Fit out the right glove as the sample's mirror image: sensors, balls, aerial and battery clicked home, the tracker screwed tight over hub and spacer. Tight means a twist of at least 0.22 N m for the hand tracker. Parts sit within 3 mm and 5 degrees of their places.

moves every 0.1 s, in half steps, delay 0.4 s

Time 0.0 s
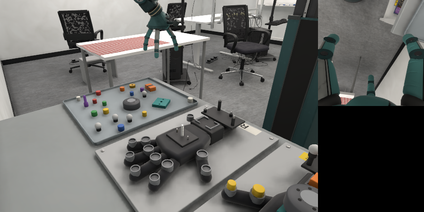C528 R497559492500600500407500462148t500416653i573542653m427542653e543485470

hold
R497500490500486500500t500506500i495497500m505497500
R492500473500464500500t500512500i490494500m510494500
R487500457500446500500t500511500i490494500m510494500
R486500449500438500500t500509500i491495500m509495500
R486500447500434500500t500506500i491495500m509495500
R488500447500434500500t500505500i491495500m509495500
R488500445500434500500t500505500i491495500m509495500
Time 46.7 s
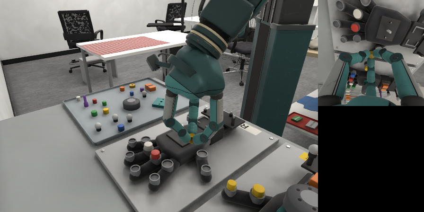C528 R513560330500600500594500533007t500489652i511506652m490506652e544514398

hold
hold
R498516500
R496532500
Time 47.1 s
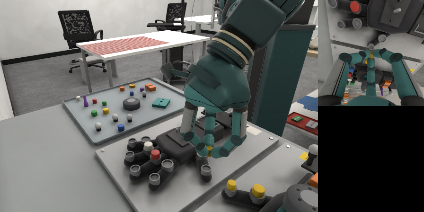C528 R520562323499600500594501535007t500489652i511506652m490506652e547511394

R496536502
R498528502
R500520502
R500514500
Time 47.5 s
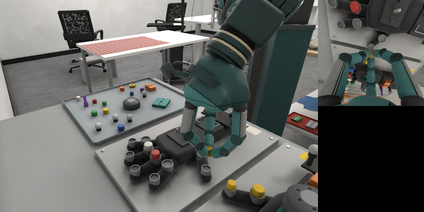C528 R520563323500600500594501535007t500489652i511506652m490506652e547511394

R500510500
R500510500
hold
hold
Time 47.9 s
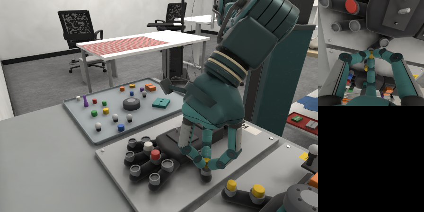C528 R519569323500600500594500535007t500489652i511506652m490506652e546512395

R500516504t500521487i472483477m527485479
R502528504502500498500t500533475i460477458m539478460
R501536508t500538468i456474447m544475449
R501544510t500539467i456475448m543475448
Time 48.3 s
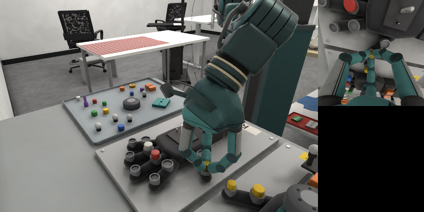C528 R519570323499600499594501535007t500489652i511506652m490506652e546511394

R501546510
Rt500538467
R500528506
R500508502
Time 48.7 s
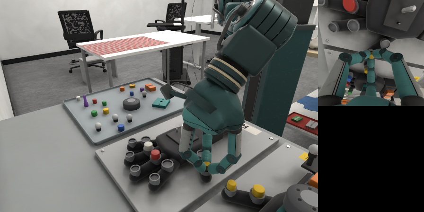C528 R519571323500600499594501535006t500490651i511506651m490506651e546511394

R500500502
R500496502
R500494502
hold
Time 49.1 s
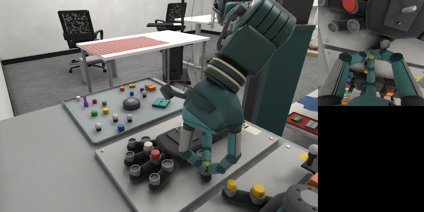C528 R519571323500600498594501535006t500490651i511506651m490506651e546511394

hold
Rt500522486i472484478m527484478
Rt500499500i499500500m501500500
Ri501500500m499500500
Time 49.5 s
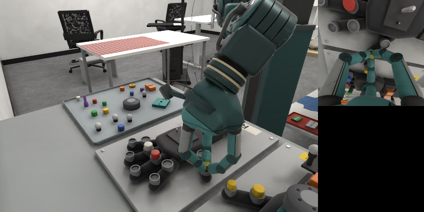C528 R519571323501600500594499535006t500490651i511506651m490506651e546511394

Rt500499500i501501500m499501500
Rt500499499i501501499m499500499
Rt500498499i501501499m499501499
Rt500494500i504502500m496502500
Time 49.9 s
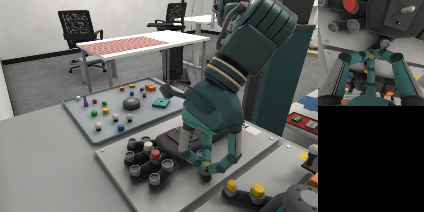C528 R519571323500600500594499535009t500488652i512507652m489506652e546511394

Rt500494501i504502501m495503501
Rm496502501
Rt500498501
R498484502
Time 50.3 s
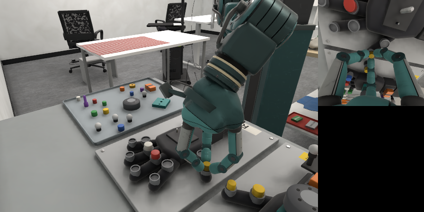C528 R519570323500600500594500535014t500486651i514508651m487508651e546511394

R496450506500502500500
R480440525500504500500
R454458555500506500500
R438482579500508500500
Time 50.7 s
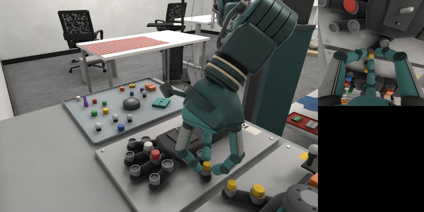C528 R519570323500600500594500535023t500481652i517510652m483510652e546511394

R435492589500510500500
R439500593502512500500
R445504594502512500500
R448506594502512500500
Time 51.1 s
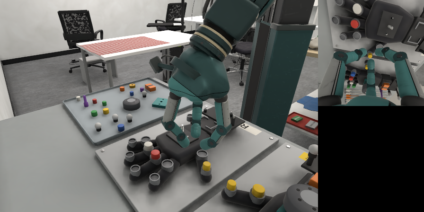C528 R512560331500600500595500532023t500480652i517510652m483510652e544514398

R450506596500514500500
R452506599500514500500
R454508601502514500500
R458510601502514500500
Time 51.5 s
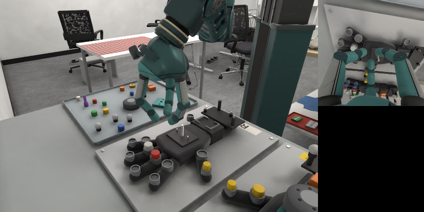C528 R500560351500600500597500523023t500480652i517510652m483510652e540524411

R460510601502514500500
R462510601502512500500
R464510602500512500500
R466512604500512502500
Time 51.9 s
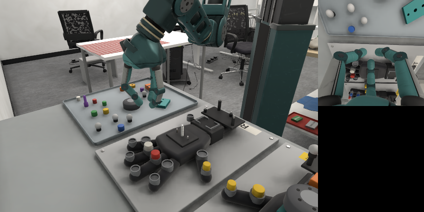C528 R489561372500600500599500513023t500480652i517510652m483510652e538530425

R468512604502512502500
R470514604502512500500
R472516600500510500500
R475518590500510500500
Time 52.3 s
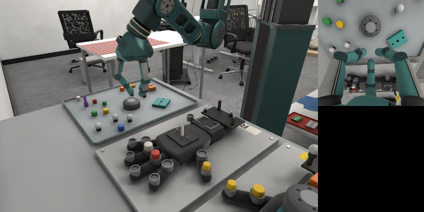C528 R481564394501600499600500503023t500480652i517510652m483510652e539534437

R478516571502508500500
R487512543
R495506518
R498502504
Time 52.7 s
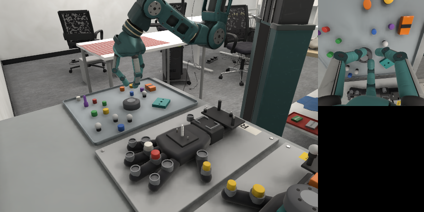C528 R475566414500600499600500496023t500480652i517510652m483510652e543536447

hold
hold
hold
R500520500
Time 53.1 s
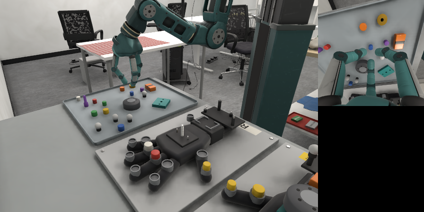C528 R472569425501600500600499493023t500480652i517510652m483510652e544537450

R500540498
R500544498
R500538500
R500528502
R500518500
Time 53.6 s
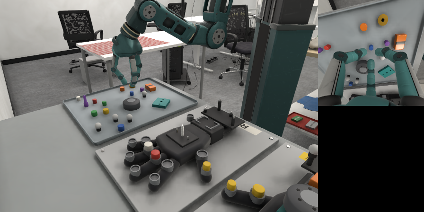C528 R472570425500600500600500493023t500480652i517510652m483510652e545537450

R500512500
R500508500
hold
R502506500500500500500t500499500
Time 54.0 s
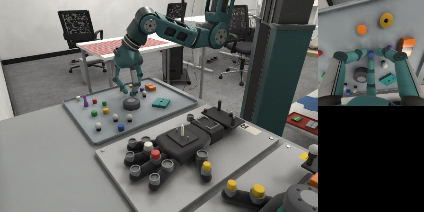C528 R472579425500600500600500493023t500480652i517510652m483510652e547537451

hold
Ri501501501
R500504500t500499501
R500500500
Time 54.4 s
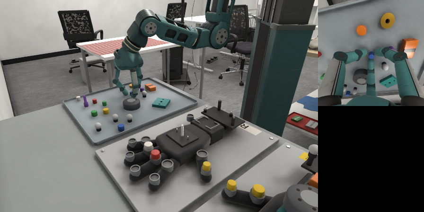C528 R472580425500600500600500493023t500480652i517510652m483510652e547537451

R502494500m499501501
hold
R500496500
hold
Rm501500500
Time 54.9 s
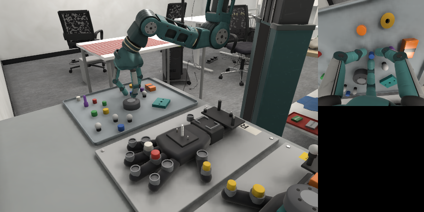C528 R472580424500600500600500493023t500480652i517510652m483510652e547537451

Rt500504499i497498499m503498499
Rt500506499i495497499m505497499
Rt500506500m505497500
Rt500505500i496498500m504498500
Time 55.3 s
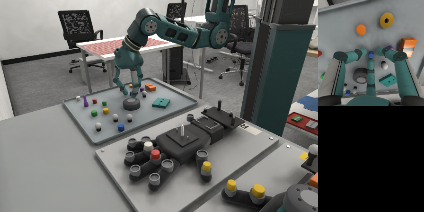C528 R472579425500600500600500493025t500479653i518510653m482511653e547537451

Rt500505500i496498500m504498500
Rt500505500i496498500m505497500
Rt500500499i500500499m502499500
Rt500507496i491495495m509495495
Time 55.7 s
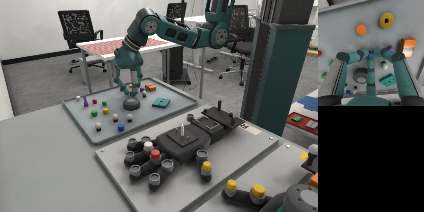C528 R472579425500600500600500493014t500485653i514508652m486508653e547537451

Rt500514492i482490489m517490488
hold
R500496498
R503476486500496500500
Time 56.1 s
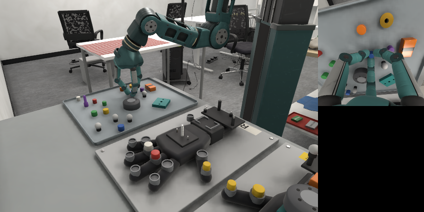C528 R472579425500600500600500493011t500487653i513507653m488507653e547537451

R506454468500492500500
R513452439500486500500
R519464415500480500500
R520472401500476500500
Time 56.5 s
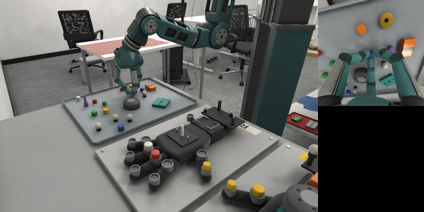C528 R472578424500600500600500493008t500488652i511507652m490506652e547537451

R522478399500474498500t500514493i482489489m516491489
R522480399500474498500t500513493i484490490m515491490
R522482401498474500500i484490490
R522484401498472500500i484490490
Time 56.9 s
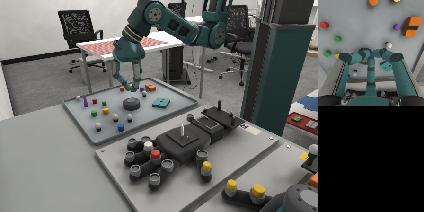C528 R475569410499600500600501505008t500489652i511507652m490506652e544536447

R522486401498470500500i484490490
R522486399498470500500i484490490
R522488399500472500500i484490490
R522488399500472500500i484490490
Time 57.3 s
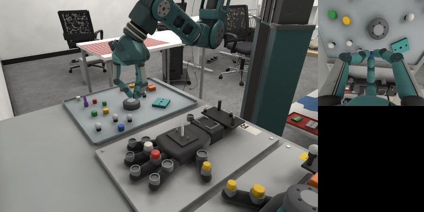C528 R480565391500600501598500522008t500489652i511507652m490506652e539534438

R522488399498472500500i483489489m517491489
R522490399498472500500t500515492i480488487m519489487
R522492399498472500500t500517490i478487485m521488485
R522494401498472500500t500518490i477486484m522488484
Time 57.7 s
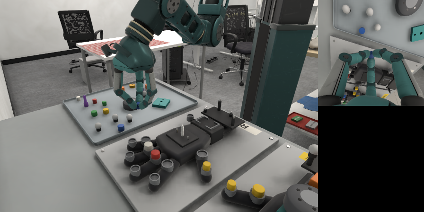C528 R485562366499600501589500545008t500489652i511507652m490506652e536530426

R522494399498474500500i477486484
R522498401498478500500i477486484
R519502405498478500500
R516506423498482500500
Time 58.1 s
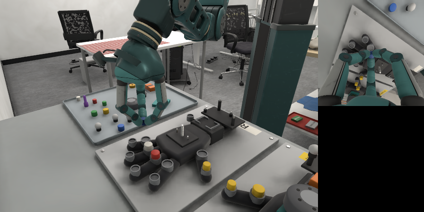C528 R490560344500600501578500563007t500489652i511507652m490506652e533523413

R512508445498490500500
R506506470498496500500
R501502492
Rt500515492i480488487m519490488
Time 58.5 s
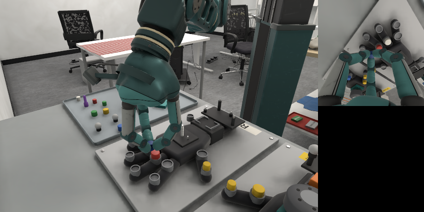C528 R494560325500600501567500575007t500489652i511507652m490506652e532511398

Rt500512494i484490490m515492491
R500500502500500500500i484490490
R500500500i484489490
R500508500i484489490m516492490
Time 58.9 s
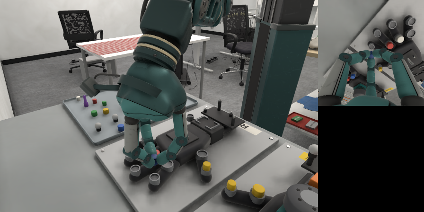C528 R496561318500600500563500578007t500489652i511507652m490506652e531505393

R498524500
R498534502
R498532502
R500526500i484489489m516492490
R500516500i484489489m516492490
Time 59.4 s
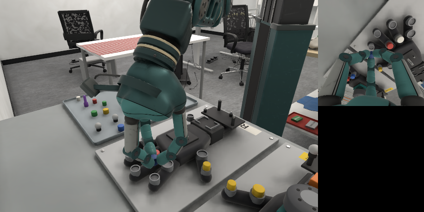C528 R496562318500600500563500578008t500489652i511507652m490506652e531505393

R500510500i484489489m516492490
R500510500i484489490m516492490
R500508500i484489490m516492490
Rt501513493i483489489m517491490
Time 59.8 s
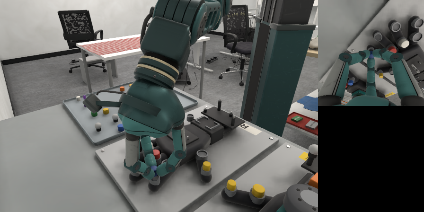C528 R495568318500600500563500578008t500489652i511507652m490506652e531504393

Rt501515492i481487487m519490488
Rt501517490i479486485m521489485
Rt501518490i478485484m522488485
R500512502t501528481i466479470m533482471
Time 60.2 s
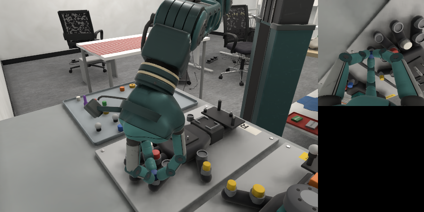C528 R495570318500600500563500578008t500489652i511507652m490506652e531504392

R502524504t501538468i456474449m543476450
R504534506t501538467i456474447m544475448
R503546508i456473447
R503552510
R501554508i455474448
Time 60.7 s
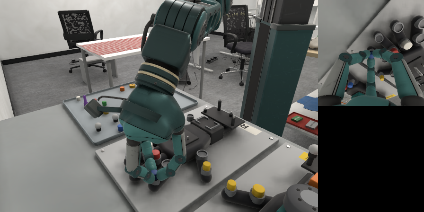C528 R495571318500600500563500578007t500490652i511506652m490506651e531504392

R502542506
R500518504
R500504502
R500496502
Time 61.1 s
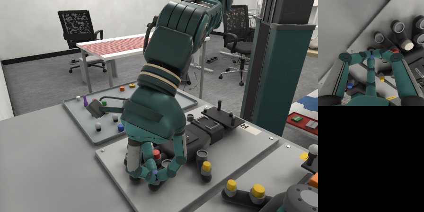C528 R496571318499600498563503578006t500490650i511506651m490506651e531503392

R500494502
Rt500536470i457475451m542476451
hold
Rt500537468i456474448m543475448
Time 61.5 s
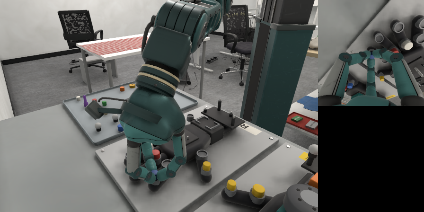C528 R496571318500600500563500578006t500490650i511506651m490506651e531504392

hold
R500496502t500521487i472484479m527484479
R500500502t500500501i499500500m501500500
R500502502t500499500i501500500m499500500
Rt500499500i501501500m499501500
Rt500499498i501501499m499501499
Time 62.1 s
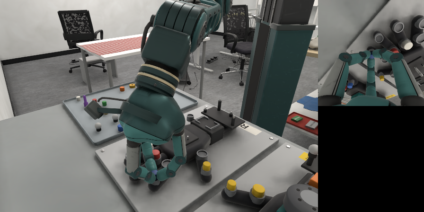C528 R496571318500600500563500578006t500490650i511506651m490506651e531504392

Rt500499499i502501500
R495488508500504500500t500492500i506503500m494504500
R488458521500510500500t500490501m492505501
R476446546500518500500t500492501m492505501
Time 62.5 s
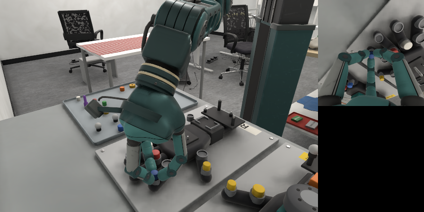C528 R496571318500600500563500578011t500487652i513507652m488507652e531504392

R462460575500528500500t500497501i502501501m497502501
R453476591500536500500
R451484592502538500500m501499500
R453490589502538498500
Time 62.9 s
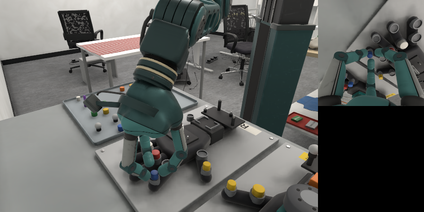C528 R494567320500600500566500575023t500480651i517510652m483510652e531506394

R455494587500540498500
R455496585502540500500
R455496583502538500500
R456498581502538500500
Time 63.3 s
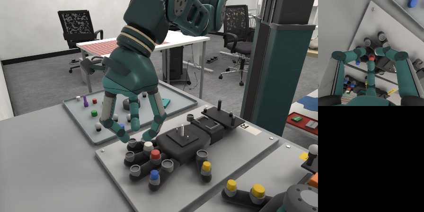C528 R485560337500600500582501558029t500477652i519511653m480512653e530516405

R457502583502538500500
R455506585500538500500
R455510587500538500500
R453516589502538500500
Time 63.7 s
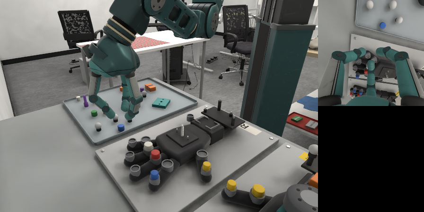C528 R475559356500600500595500532029t500477652i519511653m480511652e528521414

R453524591502536500500
R458532581502532500500
R469536560502524500500
R481530535502514502500
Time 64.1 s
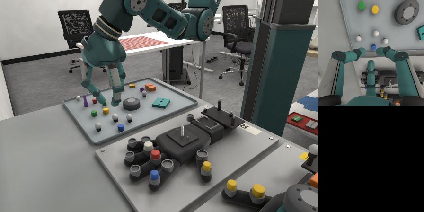C528 R466560374500600499600500503029t500477652i519511653m480511652e525524421

R493514513500506502500
hold
hold
R500500500
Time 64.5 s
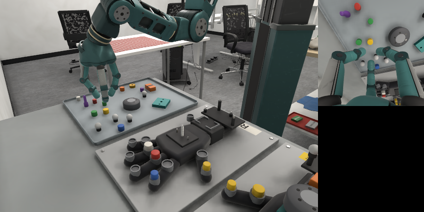C528 R457567391501600500598499480029t500477652i519511653m480511652e523526428

R500502500
R500516500500506500500
R500530498500510500500
R500538498500508500500
R500538500
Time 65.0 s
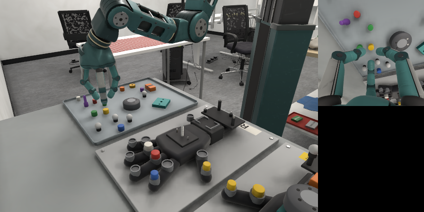C528 R456569393500600500597500477029t500477652i519511653m480511652e523526429

R500530500
R500518500
R500508500
hold
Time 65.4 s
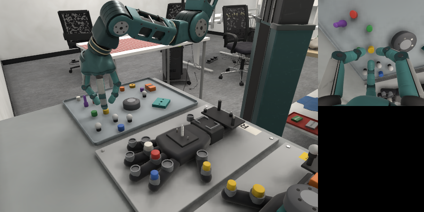C528 R456574393500600500596500472029t500477652i519511653m480511652e523526429

hold
Rt500503500i497498500m502499500
Rt500505500i495497500m504498500
Rm504498500
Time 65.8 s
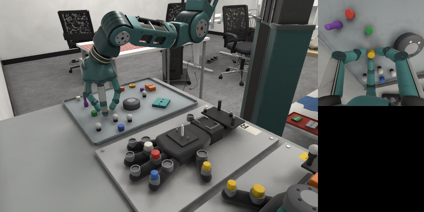C528 R456579393500600500596500472029t500477652i519511653m480511652e524527429

Rt500505500i495497500m504497500
Rt500505500i495497500m504497500
Rt500505500i495497500m504497500
Rt500499500i499500499m505497500
Rt500504498i493496496m505497497
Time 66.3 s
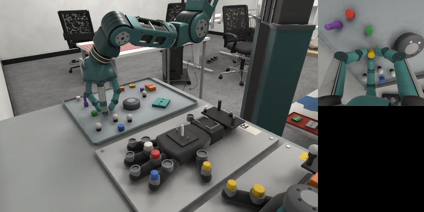C528 R456579392500600500596500472022t500481652i516509653m483510653e524527429

Rt500512494i484491491m514492492
Rt500516492i481489488m516490489
R500496498i482489489
R507474487500498500500t500514493
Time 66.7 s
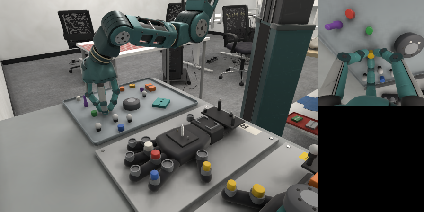C528 R456579393500600500596500472015t500484653i513508654m486508653e524527429

R514452471500494500500
R530450446500492500500
R546460423500490500500
R555468414502488500500
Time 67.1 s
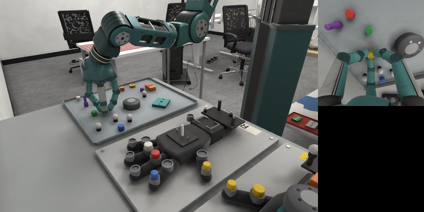C528 R456578392500600500596500472012t500485652i512507652m488507652e524527429

R561474414502486498500
R567478417500484498500
R570480423498484500500
R572482427498486500500
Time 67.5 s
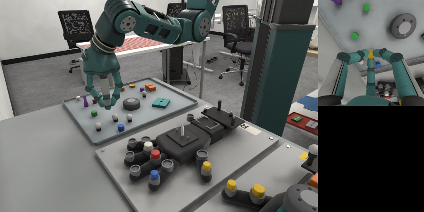C528 R462569382499600500597500477012t500485652i512507653m488507652e525525424

R576482430500486500500
R580484432500484498500
R583486434500484498500
R587490439500486500500i483489489
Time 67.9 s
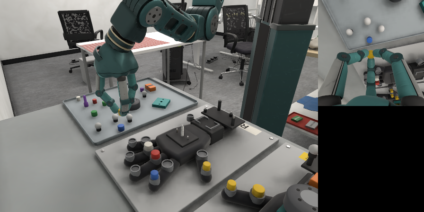C528 R474565366500600501599500487012t500485652i512507653m488507652e529522415

R589492441498486500500i483489490
R588496447500486498500i483489490
R586500451500488498500i483489490
R571504459500492500500i483488489
